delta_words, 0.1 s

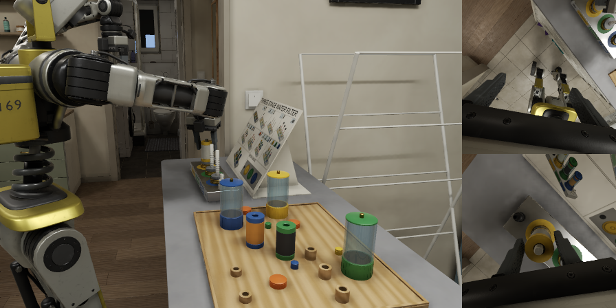R -86 304 1280, 10 97 24, 93 -1 -35, 52. L -380 53 1236, 0 100 0, 71 0 -70, 110. Base. Camera 414, 0 25 97, 100 0 0

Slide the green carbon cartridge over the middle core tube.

R up 36 near 1 L right 0
